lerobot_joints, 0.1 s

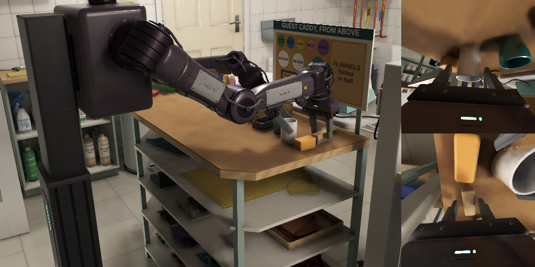R joints 50 -2 -2 47 -29 -87 21, 702 -153 33, 17 3 -99, -19 98 0, 49. L joints 56 13 -62 75 -50 -34 72, 618 -93 58, 45 -46 -77, 71 70 0, 77. Torso joints 750. Base. Camera -286 -1119 528, 45 82 -34, 87 -49 -4
{"right_j1.pos": 50.4, "right_j2.pos": -2.2, "right_j3.pos": -1.7, "right_j4.pos": 47.4, "right_j5.pos": -29.3, "right_j6.pos": -87.4, "right_j7.pos": 21.3, "right_grip.pos": 44, "left_j1.pos": 56.4, "left_j2.pos": 13.3, "left_j3.pos": -62.2, "left_j4.pos": 75.3, "left_j5.pos": -50.0, "left_j6.pos": -33.9, "left_j7.pos": 71.8, "left_grip.pos": 70, "t1.pos": 750.0, "forward.pos": 0.0, "left.pos": 0.0, "turn_left.pos": 0.0}

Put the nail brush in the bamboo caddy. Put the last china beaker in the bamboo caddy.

{"right_j1.pos": 50.4, "right_j2.pos": -2.4, "right_j3.pos": -1.8, "right_j4.pos": 47.5, "right_j5.pos": -29.3, "right_j6.pos": -87.6, "right_j7.pos": 21.4, "right_grip.pos": 42, "left_j1.pos": 56.5, "left_j2.pos": 13.3, "left_j3.pos": -62.1, "left_j4.pos": 75.2, "left_j5.pos": -50.1, "left_j6.pos": -33.8, "left_j7.pos": 71.8, "left_grip.pos": 67, "t1.pos": 750.0, "forward.pos": 0.0, "left.pos": 0.0, "turn_left.pos": 0.0}
